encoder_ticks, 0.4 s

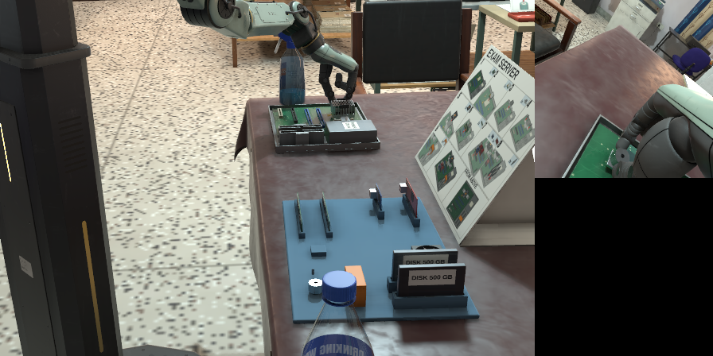R joints -11 34 47 -35 -61 65, 772 36 818, 2 -2 -100, 74 -67 3, 5, tips 14 38 148, 22 71 149, 8 54 76, -13 51 68. Torso joints 730. Base. Camera -669 -1157 1398, 64 66 -40, 71 -70 -2
1928,2439,2584,1650,1357,2785,5,14,38,148,22,71,149,8,54,76,-13,51,68,730,0,0,2048

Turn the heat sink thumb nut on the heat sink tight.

1928,2441,2585,1653,1348,2785,6,14,37,148,23,72,150,8,53,76,-13,51,67,730,0,0,2048
